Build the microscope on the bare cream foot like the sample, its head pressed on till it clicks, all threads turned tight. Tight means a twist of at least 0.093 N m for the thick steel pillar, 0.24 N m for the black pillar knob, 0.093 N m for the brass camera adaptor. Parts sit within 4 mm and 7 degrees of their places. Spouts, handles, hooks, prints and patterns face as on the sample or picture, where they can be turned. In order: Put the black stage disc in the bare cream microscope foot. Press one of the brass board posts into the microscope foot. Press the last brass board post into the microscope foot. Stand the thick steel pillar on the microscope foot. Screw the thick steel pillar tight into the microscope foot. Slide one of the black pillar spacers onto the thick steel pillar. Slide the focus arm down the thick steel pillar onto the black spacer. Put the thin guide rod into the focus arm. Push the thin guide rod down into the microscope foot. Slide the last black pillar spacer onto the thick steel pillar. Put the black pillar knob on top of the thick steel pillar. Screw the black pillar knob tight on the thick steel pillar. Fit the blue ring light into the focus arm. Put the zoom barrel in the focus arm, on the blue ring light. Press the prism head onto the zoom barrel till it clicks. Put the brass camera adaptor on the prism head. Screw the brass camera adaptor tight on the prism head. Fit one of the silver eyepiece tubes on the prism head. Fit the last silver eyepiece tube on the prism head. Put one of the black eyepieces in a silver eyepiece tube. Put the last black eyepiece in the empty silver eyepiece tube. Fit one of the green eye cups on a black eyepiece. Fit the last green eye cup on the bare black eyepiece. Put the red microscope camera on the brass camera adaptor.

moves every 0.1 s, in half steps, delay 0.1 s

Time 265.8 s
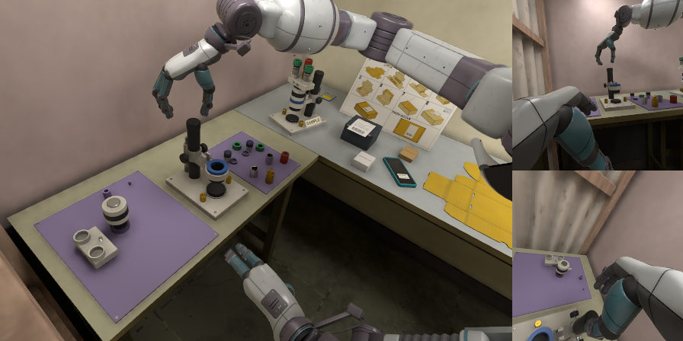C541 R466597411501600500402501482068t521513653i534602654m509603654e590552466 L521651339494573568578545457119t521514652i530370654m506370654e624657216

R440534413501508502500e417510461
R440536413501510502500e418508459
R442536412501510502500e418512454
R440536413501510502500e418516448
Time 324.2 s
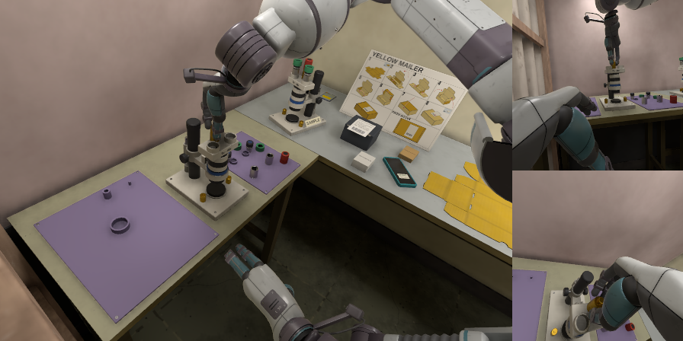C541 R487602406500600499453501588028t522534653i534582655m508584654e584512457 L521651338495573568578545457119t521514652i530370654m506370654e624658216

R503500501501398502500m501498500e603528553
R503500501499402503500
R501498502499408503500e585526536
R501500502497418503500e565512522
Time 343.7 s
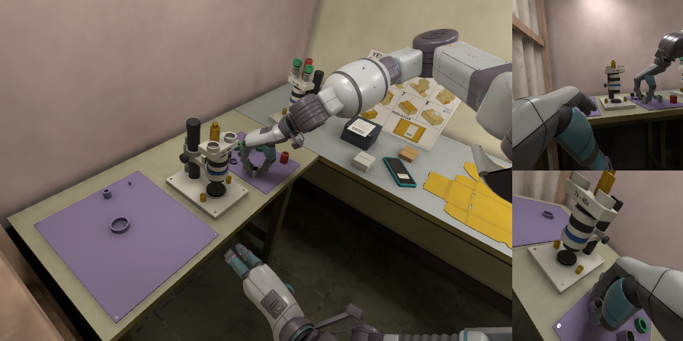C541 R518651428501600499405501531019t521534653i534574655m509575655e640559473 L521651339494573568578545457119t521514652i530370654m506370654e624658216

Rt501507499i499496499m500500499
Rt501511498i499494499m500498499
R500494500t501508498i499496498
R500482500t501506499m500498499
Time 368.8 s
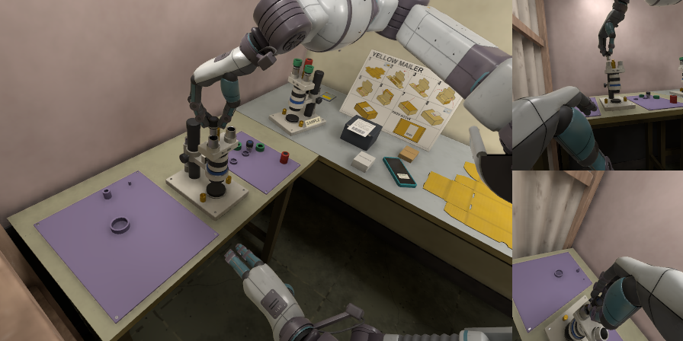C541 R487590397502600500403502524016t521539653i534575654m508577654e598535468 L521651339494573568578545457119t521514652i530370654m506370654e624658216

hold
R502504499500498500500
R502508499499498503500
R502510499
R503510501
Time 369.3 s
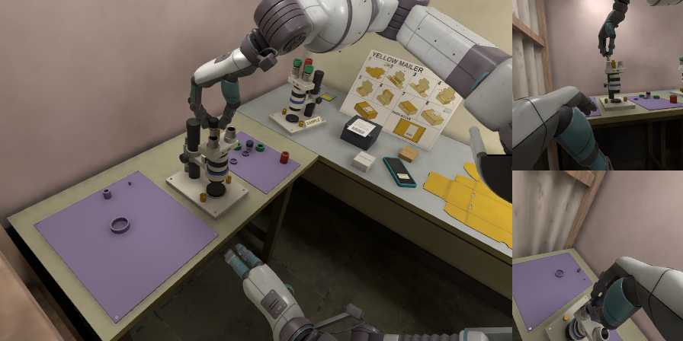C541 R487591396501600500403501523016t521539653i534575654m508577654e599536468 L521651339494573568578545457119t521514652i530370654m506370654e624658216

R502510499
R502510499
R500510500
R500510500
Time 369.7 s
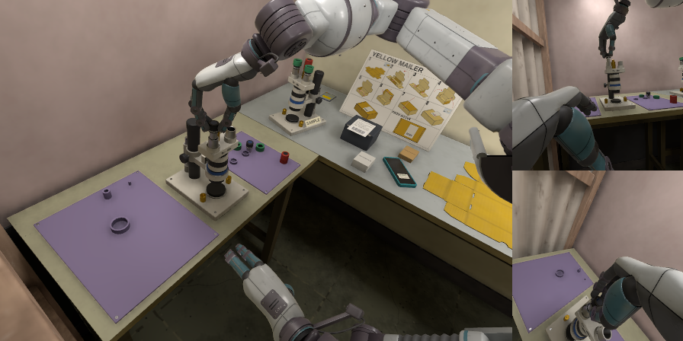C541 R487593396501600500403501523016t521539653i534575654m508577654e599537468 L521651339494573568578545457119t521514652i530370654m506370654e624658216

hold
Rt500510497i499494498m500495498
R500500500
hold
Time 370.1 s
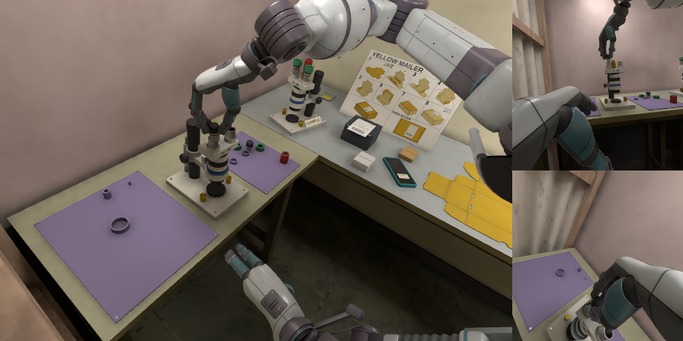C541 R487594396501600500403501523016t521539653i534575654m509577654e599537468 L521651339494573568578545457119t521514652i530370654m506370654e624658216

hold
R500504500
R500508500
R500514500
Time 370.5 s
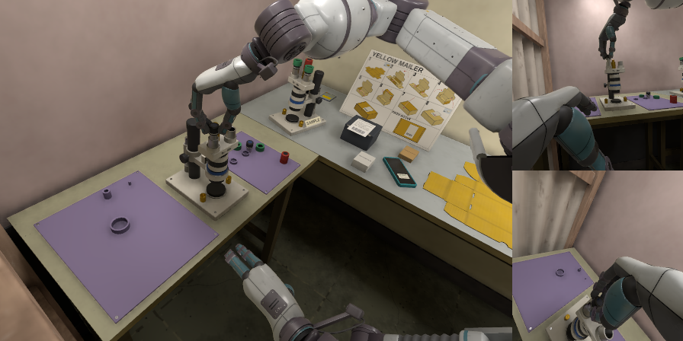C541 R487595396501600500403501523016t521539653i534575654m509577654e599538468 L521651339494573568578545457119t521514652i530370654m506370654e624658216

R500518500
R500516500
R500508500
hold
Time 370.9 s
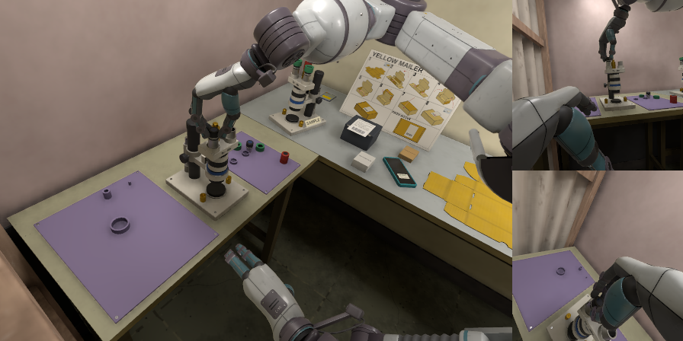C541 R487598396501600500403501523016t521539653i534575654m509577654e599539469 L521651339494573568578545457119t521514652i530370654m506370654e624658216

hold
Rt501505499i499497499m500497499
R500502500500502500500t500499500i500499500m500499500e500494500
Ri500501500m500501500
Ri500501500
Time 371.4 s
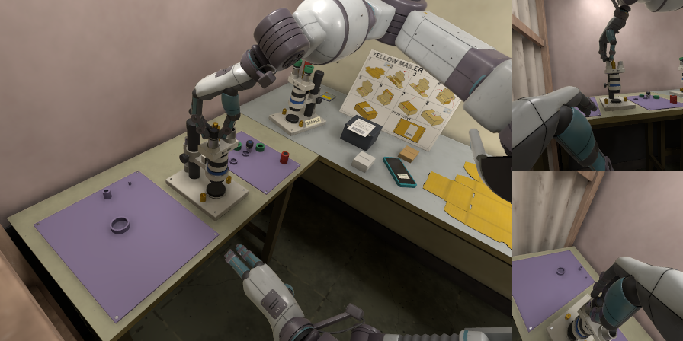C541 R487598396500600500403500524018t520537653i534575654m509577654e599538468 L521651339494573568578545457119t521514652i530370654m506370654e624658216

R500500500500502500500t500499500i500502500m500502500
hold
R500492500t500495500i500506500m500506500
R500482500500498500500t501493500i500509500m500507500
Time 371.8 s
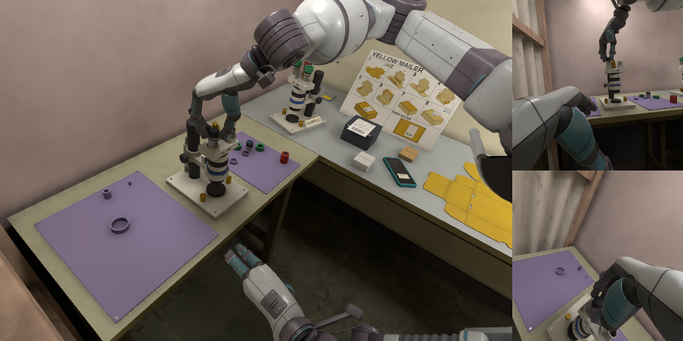C541 R487598396500600500403500525022t520536653i534578654m509580654e599538468 L521651339494573568578545457119t521514652i530370654m506370654e624658216

R500470500t501494500
R501464502500498500500
R500472500
R500484500
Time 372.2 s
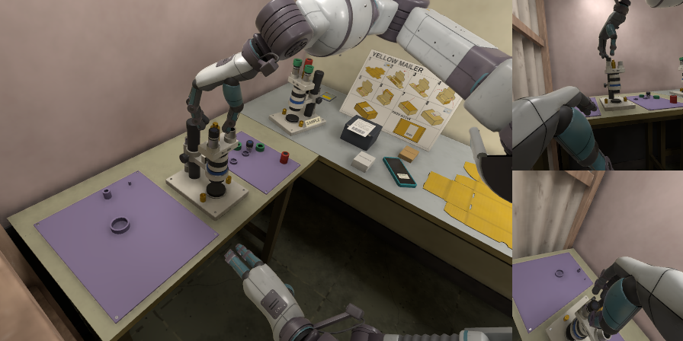C541 R487591396500600500403500523035t521530653i534586654m509586654e599536468 L521651339494573568578545457119t521514652i530370654m506370654e624658216

R500494500
hold
hold
R501488504500502500500t500496500i500504500m500504500
R505478513500506500500e508484499
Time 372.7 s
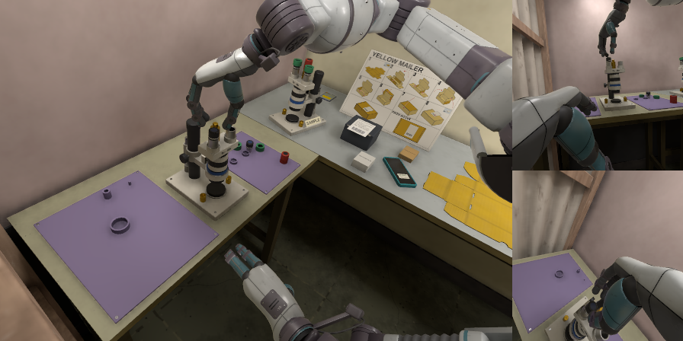C541 R487590396500600500403501523035t521530653i534586654m509586654e599536468 L521651339494573568578545457119t521514652i530370654m506370654e624658216

R512478534500510500500
R521486554502514499500
R528500575500522500500
R531510589500526500500e563510516
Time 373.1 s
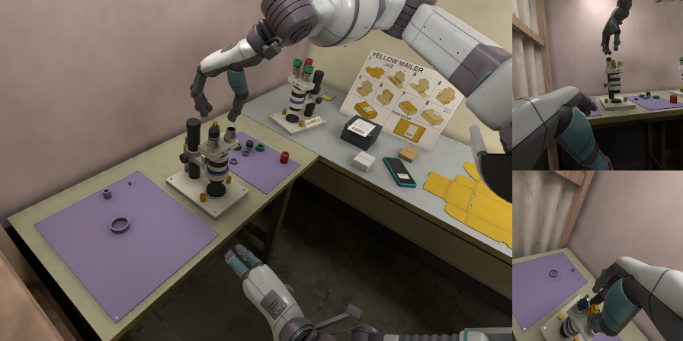C541 R492587407500600500406500534042t521526653i534590654m509590654e607535470 L521651338495573568578545457119t521514652i530370654m506370654e624658216

R534518598500530500500e567514515
R534520598502534499500e564512514
R534524598502536499500e559516511
R534522598502536499500e554516509
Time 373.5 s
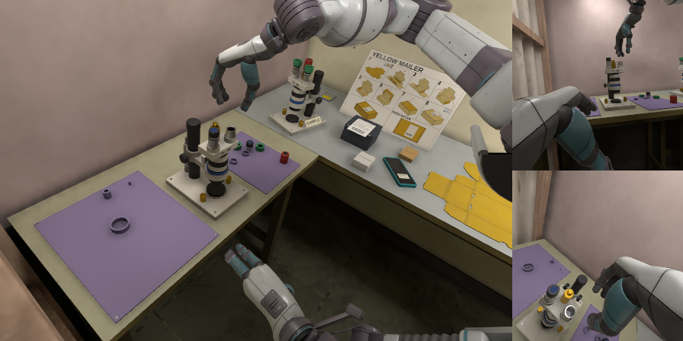C541 R499590424500600500415500552043t521526653i534590654m509590654e621538473 L521651339495573568578545457119t521514652i530370654m506370654e624658216

R534528596502536499500e549516506
R533538594502536499500e544516504
R531550589502538499500
R528560581500538500500
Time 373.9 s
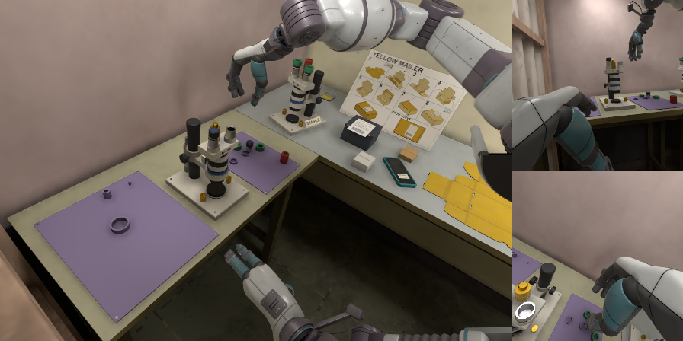C541 R506597444501600500431500573043t521526653i534590654m509590654e631542473 L521651339495573568578545457119t521514652i530370654m506370654e624658216

R524574568500536500500
R521586558502534499500
R513596542502532499500e487522500
R508600529502530499500e477520500
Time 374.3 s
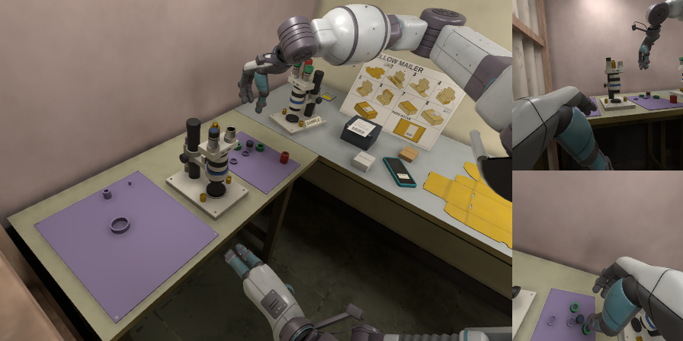C541 R512613458501600500452500588043t521526653i534590654m509590654e633547474 L521651339494573568578545457119t521514652i530370654m506370654e624658216

R503594516502526499500e468522499
R502586506502522499500e470522500
R503572501500514500500e471518497
R502556499500508500500
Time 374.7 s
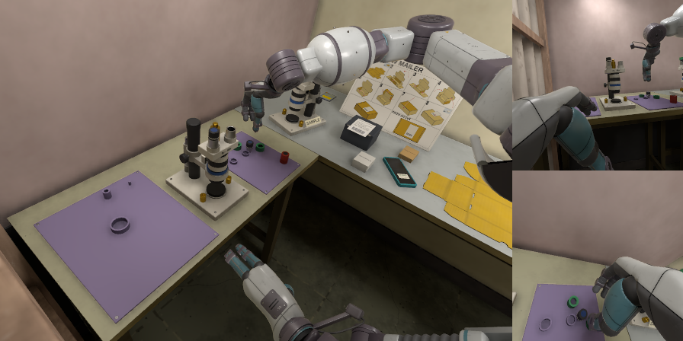C541 R513632461501600500469500595043t521526653i534590654m509590654e627552473 L521651339494573568578545457119t521514652i530370654m506370654e624658216

R500538500
R499526498
R500512500
R500504500
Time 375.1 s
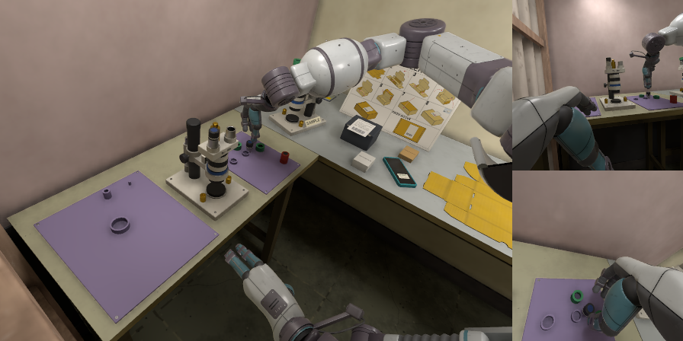C541 R513640461501600500471500596043t521526653i534590654m509590654e625554473 L521651339494573568578545457119t521514652i530370654m506370654e624658216

hold
hold
R500514500
R502528499
R502540499
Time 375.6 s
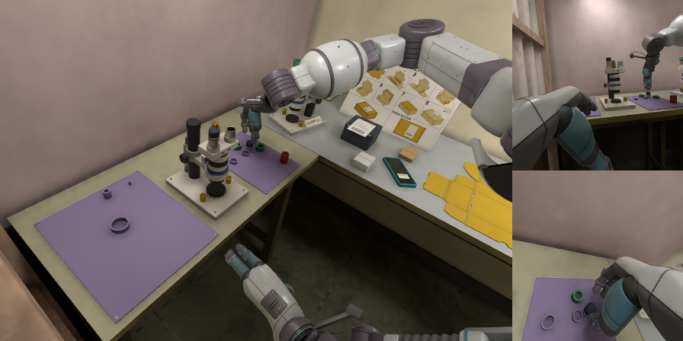C541 R513643461501600500471500596043t521526653i534590654m509590654e625555473 L521651338494573568578545457119t521514652i530370654m506370654e624658216

R500540500
R502530499
R502518499
hold
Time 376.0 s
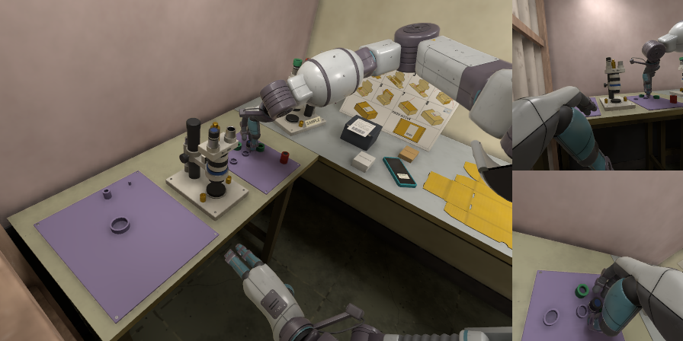C541 R514649461501600500471500596043t521526653i534590654m509590654e624557473 L521651339494573568578545457119t521514652i530370654m506370654e624658216

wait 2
Rt500503500i500497500m500497500
Rt500505500i500496500m500496500
Ri500496500
Rt500504500i500496500m500496500
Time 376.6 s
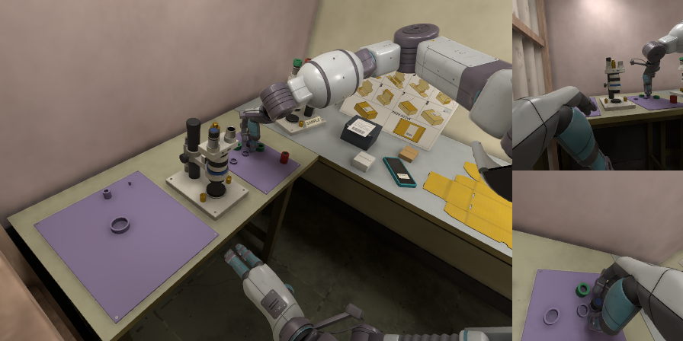C541 R514649461501600500471500596037t521529653i534587654m509587654e624557473 L521651339494573568578545457119t521514652i530370654m506370654e624658216

Rt500503500i500496500m500496500
Ri500496500m500496500
Rt500503500i500496500m500496500
Ri500496500m500496500
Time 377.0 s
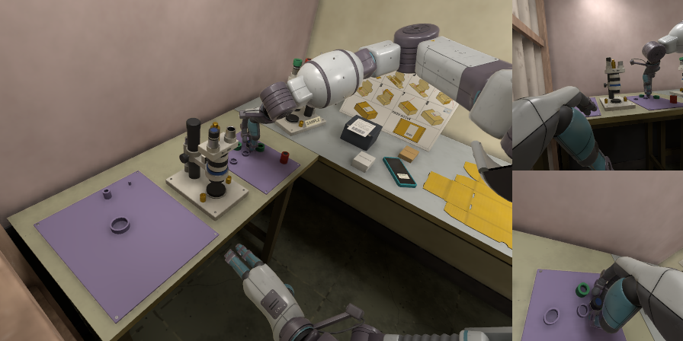C541 R514649461501600500471500596029t521533653i534582654m509582654e624557473 L521651339494573568578545457119t521514652i530370654m506370654e624658216

Rt500503500i500496500m500496500
Rt500503500i500496500m500496500
Rt500503500i500495500m500496500
Rt500503500i500495500m500496500
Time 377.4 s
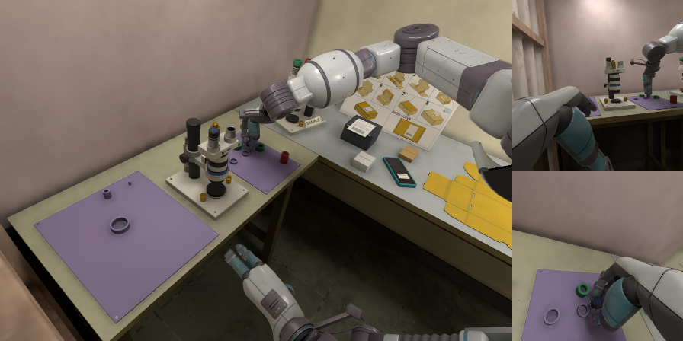C541 R514649461501600500471500596021t521536653i534577654m509578654e624557473 L521651339494573568578545457119t521514652i530370654m506370654e624658216

Rt500499500i500495500m500496500
Rt500502500i499499500m501500500
Rt501507498i499498499m500499499
Rt501513497i499497498m500498498
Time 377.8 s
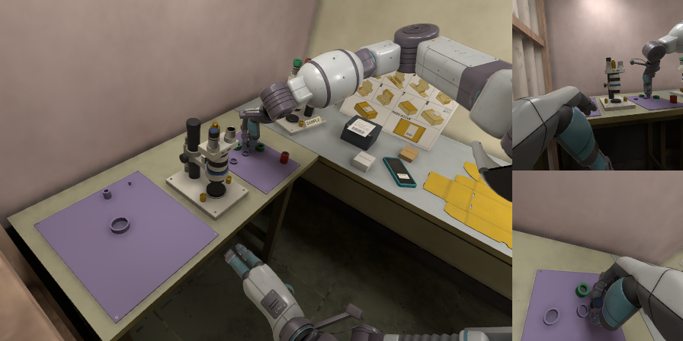C541 R514649461501600500471500596019t521535653i534575655m509575654e624557473 L521651339494573568578545457119t521514652i530370654m506370654e624658216

R500494500i499496498m499496498
R500478500i499494498m500495498e503486501
R499458498
R497438492500498500500
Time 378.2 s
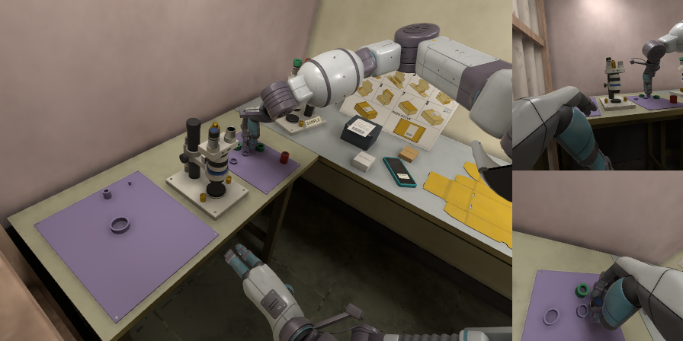C541 R513645461501600500471500596016t522538653i534575654m509576654e624555473 L521651339494573568578545457119t521514652i530370654m506370654e624658216

R496420482500496500500
R491406469500492500500e503468501
R487402456500490500500
R482404443500490500500
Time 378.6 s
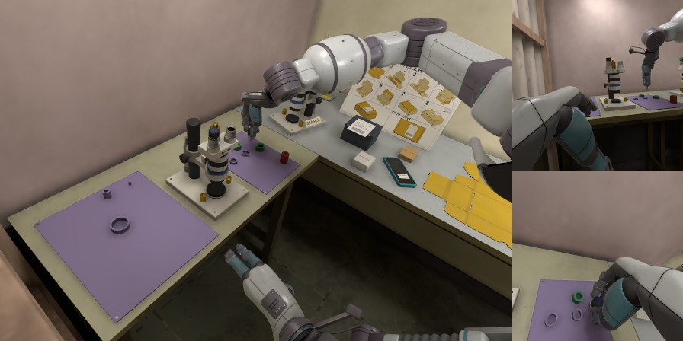C541 R512629456500600500467500594016t522538653i534575654m509576654e625550474 L521651339494573568578545457119t521514652i530370654m506370654e624658216

R480412431499488498500
R479420423499486498500e462470494
R478424419500486500500e455466492 Le499496498
R477428415500486500500e448466491
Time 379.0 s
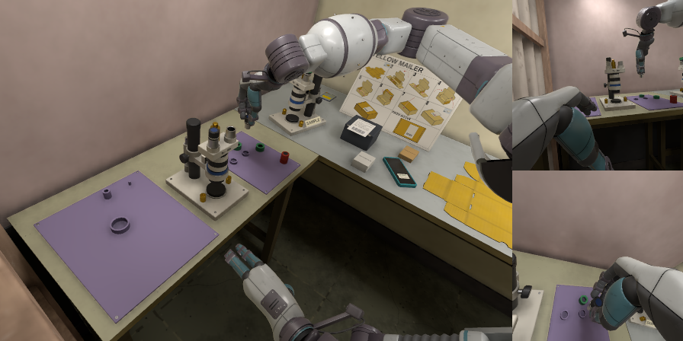C541 R507608440500600501458499591016t522538653i534575654m509576654e618543473 L521651339494573568578546457119t521514652i530370654m506370654e624657216

R476436413499488498500e441472489
R473426412500488500500e435464483
R476434413500490500500e432466481
R478442419499492498500e435468478
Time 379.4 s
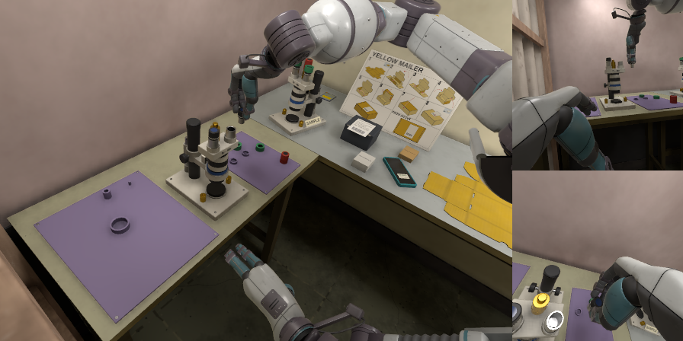C541 R502596424500600501451499587016t522538653i534575654m509576654e605537470 L521651339494573568578545457119t521514652i530370654m506370654e624658216

R481456428e440470479
R483468440498498501500
R487490458
R495512479
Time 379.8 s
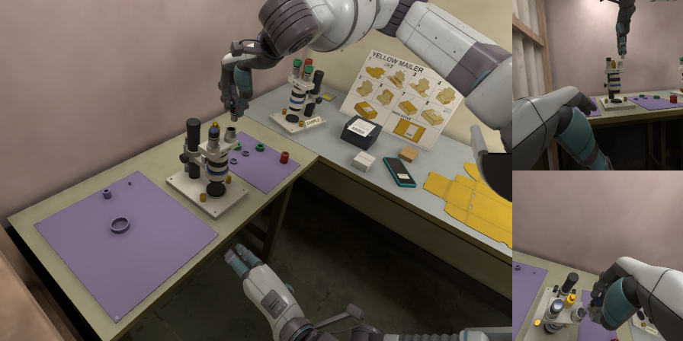C541 R497588410500600500448500586016t522538653i534575654m509576654e594532466 L521651338494573568578545457119t521514652i530370654m506370654e624658216

R497516492
R500510500
hold
hold
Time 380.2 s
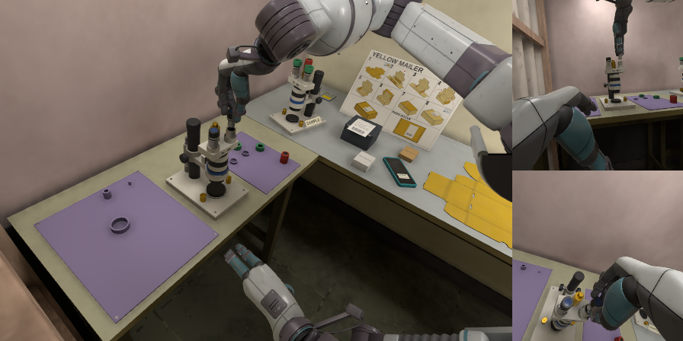C541 R497590408500600500448500586016t522538653i534575654m509576654e593534466 L521651339494573568578545457119t521514652i530370654m506370654e624658216

hold
R500506500502498499500
R500512500
R502514499
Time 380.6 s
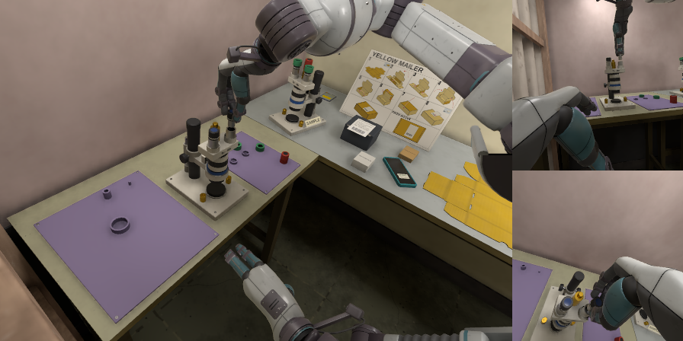C541 R497591408501600501447499585016t522538653i534575654m509576654e593534466 L521651339494573568578545457119t521514652i530370654m506370654e624658216

R500512500
R500510500
R500510500
hold
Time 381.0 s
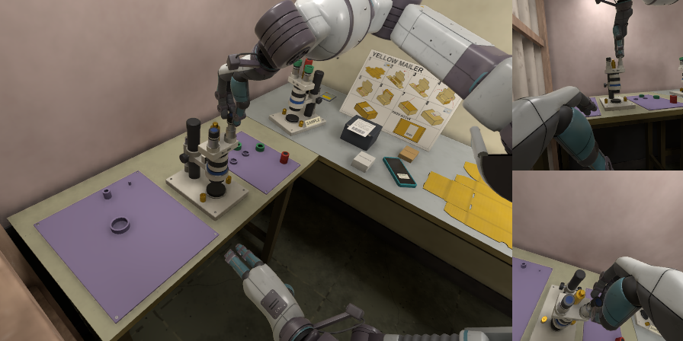C541 R497593408500600501448499585016t522538653i534575654m509576654e592535466 L521651339494573568578545457119t521514652i530370654m506370654e624658216

hold
hold
R500504500
R500508500
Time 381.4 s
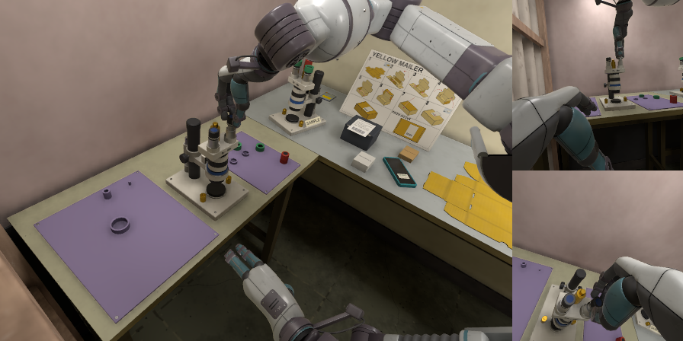C541 R497594408500600501448499585016t522538653i534575654m509576654e592535466 L521651339494573568578545457119t521514652i530370654m506370654e624658216

R500516500
R500518500e497500499
R500514500
R500506500
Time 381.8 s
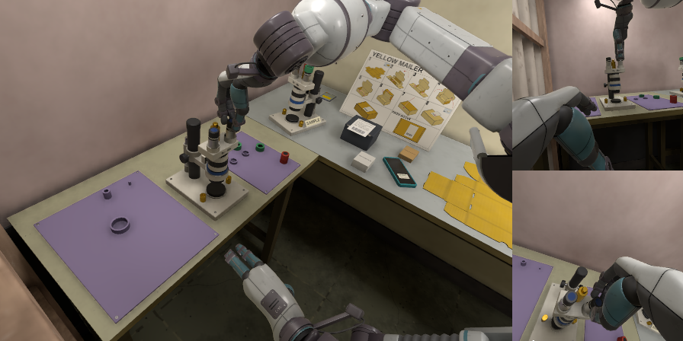C541 R497597408501600501448499585016t522538653i534575654m509576654e592536466 L521651339495573568578545457119t521514652i530370654m506370654e624658216

hold
hold
Rt501508498i499496499m499496499
Rt500503500i500499500m500499500
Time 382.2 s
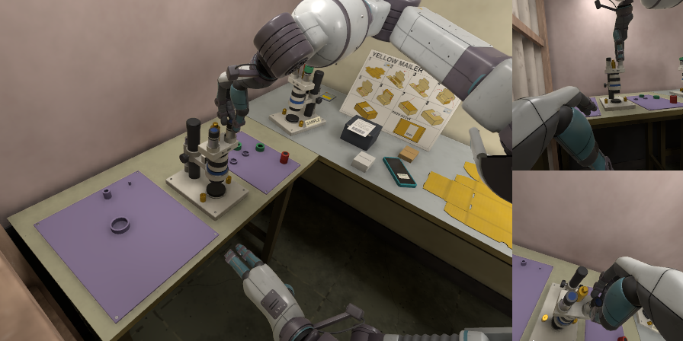C541 R497597408500600501448499585016t522538653i534575654m509576654e592536466 L521651339494573568578545457119t521514652i530370654m506370654e624658216

Rt500499500i500501500m500501500
R500500500500502500500
Rt500499500i500501500m500501500
Rt500499500i500501500m500501500
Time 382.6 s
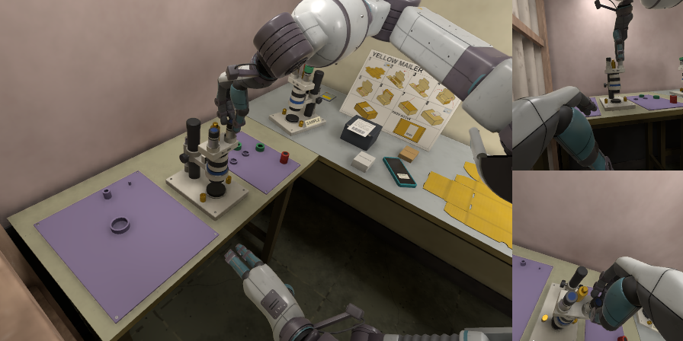C541 R497597408500600501448499586020t521537653i534577655m509577654e592536466 L521651339494573568578545457119t521514652i530370654m506370654e624658216

R500492500t500497500i500503500m500503500
R500482500t500492500i500509500m500509500
R500470500500498500500t500493500m500508500
R500466500t500496500
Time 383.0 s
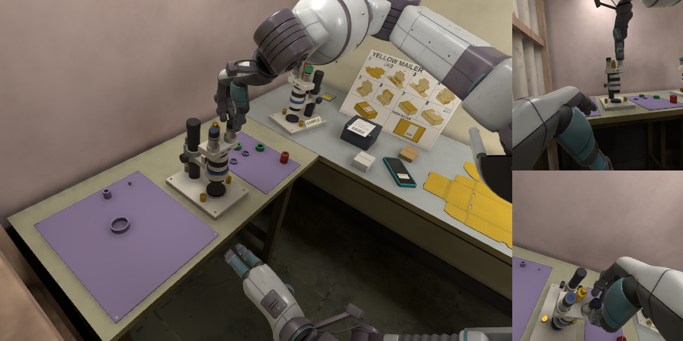C541 R497594408500600501448499585033t521531653i534584655m509584654e592535466 L521651339494573568578545457119t521514652i530370654m506370654e624658216

R500472500
R500482500
hold
hold
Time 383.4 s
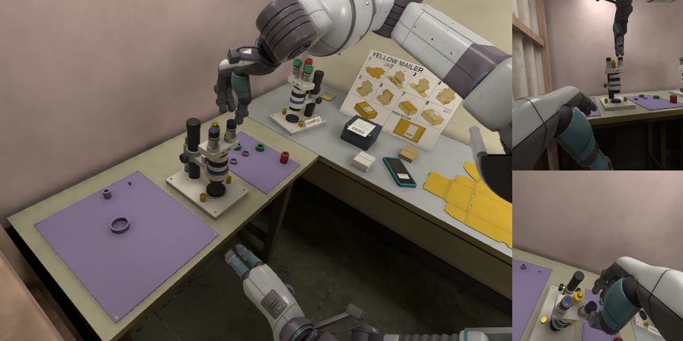C541 R497590408500600501448499585036t521530653i534586655m509586654e593533466 L521651339494573568578545457119t521514652i530370654m506370654e624658216

hold
R503492508500498500500t500497500i500504500m500504500
R506486517t500493500i500507500m500507500
R514502535500496500500e544500516
R523528553500492500500
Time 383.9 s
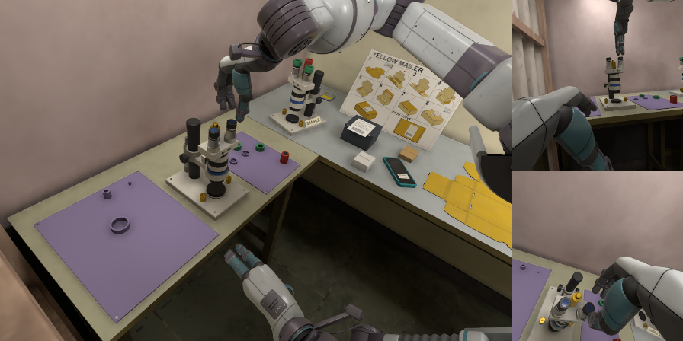C541 R498588410500600501446499584044t521526653i534591655m509591654e597533467 L521651338495573568578545457119t521514652i530370654m506370654e624658216

R530552568500488500500
R533566575500486500500
R532574578500482500500e602540526
R532576578500480500500e605536520
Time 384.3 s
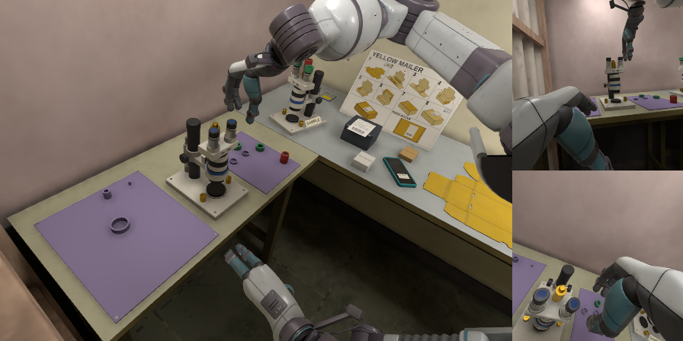C541 R504600424501600501439500579049t521523653i534593655m509593654e616541472 L521651339495573568578545457119t521514652i530370654m506370654e624658216

R533576577498480501500e604534512 Le502496499
R534576579498480501500
R532576580501478502500
R534580579500478500500
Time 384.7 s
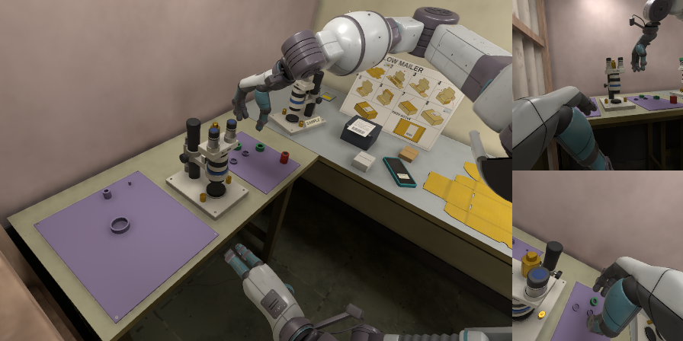C541 R513618442502600501426501568049t521523653i534593655m509593654e636548474 L521651339495573568578545457119t521514652i530370654m506370654e624658216

R533576577498480501500
R532574578498482501500
R530572572501486502500
R527566565501490502500
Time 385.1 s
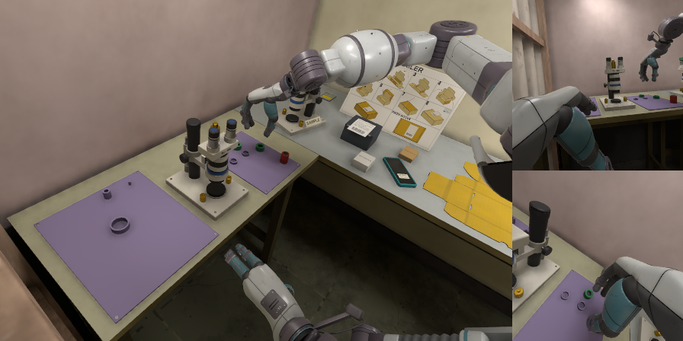C541 R519631456502600500419502558049t521523653i534593655m509593654e650552472 L521651339495573568578545457119t521514652i530370654m506370654e624658216

R522560550
R515550537500496500500
R507538521
R503528509
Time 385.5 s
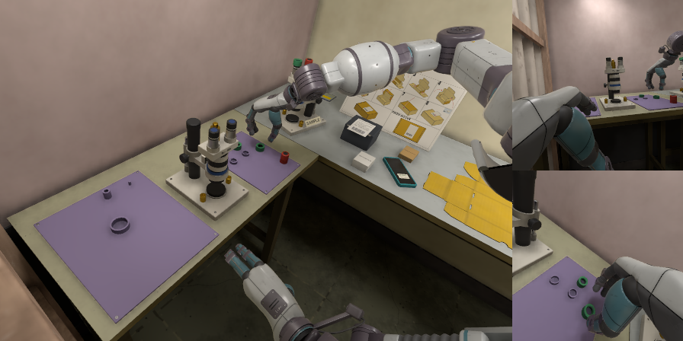C541 R524643465502600500416502554049t521523653i534593655m509593654e654554471 L521651339494573568578545457119t521514652i530370654m506370654e624658216

R501514502
hold
R500500500
hold
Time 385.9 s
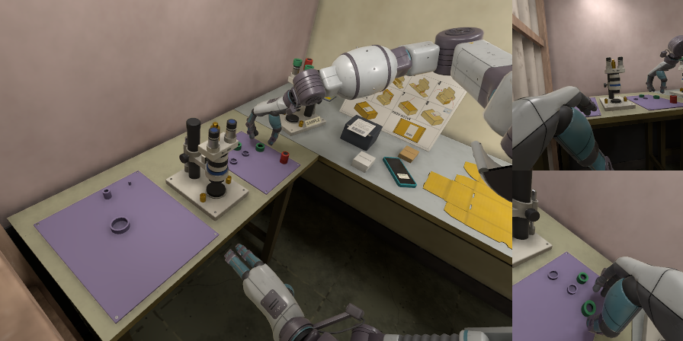C541 R524646466502600500416501554049t521523653i534593655m509593654e654555471 L521651339494573568578545457119t521514652i530370654m506370654e624658216

R500502500e496492501
R500512500
R500524500499502503500
R501538497
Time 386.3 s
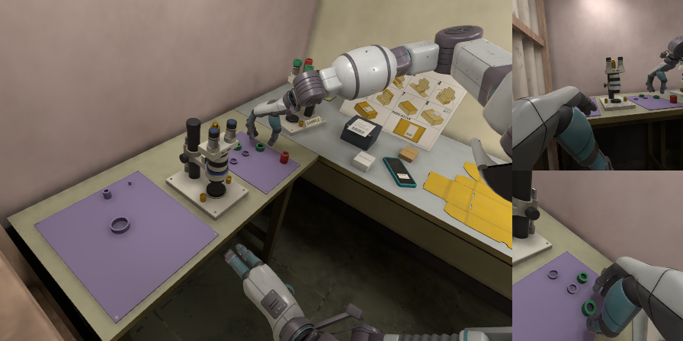C541 R524649466501600500417501555049t521523653i534593655m509593654e653554472 L521651338494573568578545457119t521514652i530370654m506370654e624658216

R500538500
R498530501
R498516501
R499506498
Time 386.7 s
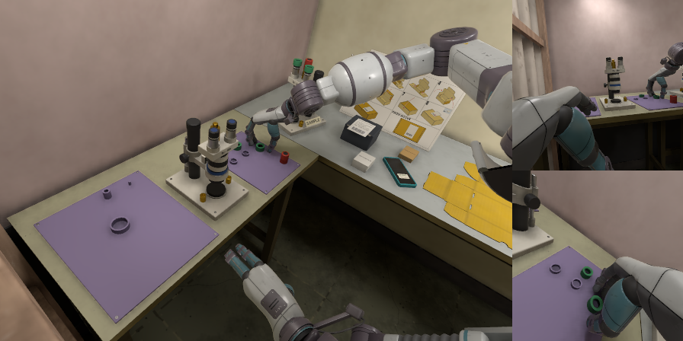C541 R524655466501600500417501555049t521523653i534593655m509593654e651556472 L521651339494573568578545457119t521514652i530370654m506370654e624658216

R502502499
hold
hold
Rt500503500i500498500m500499500
Rt500506500i500494500m500495500
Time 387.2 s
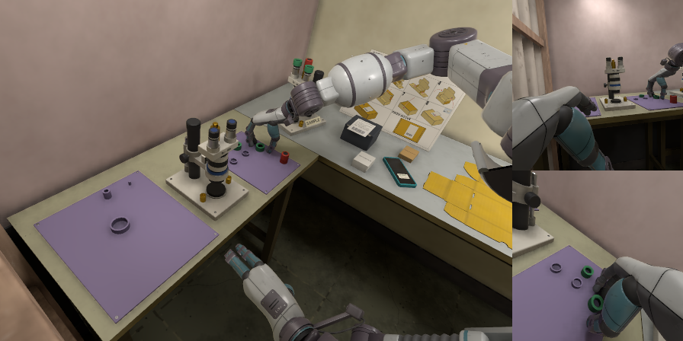C541 R524655466501600500417501555047t521524653i534592655m509593654e651556472 L521651339494573568578545457119t521514652i530370654m506370654e624658216

hold
Ri500494500m500495500
Rt500503500i500494500m500495500
Rt500503500i500494500m500495500
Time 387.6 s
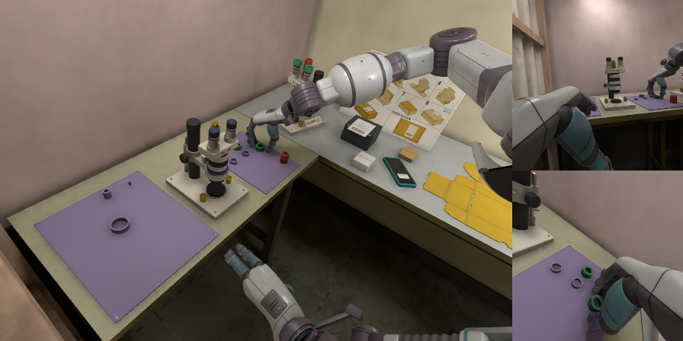C541 R524655466501600500417501555036t521529653i534585655m509587654e651556472 L521651339494573568578545457119t521514652i530370654m506370654e624658216

Rt500503500i500494500m500495500
Rt500503500i500494500m500495500
Rt500504500i500494500m500495500
Ri499494500m500495500
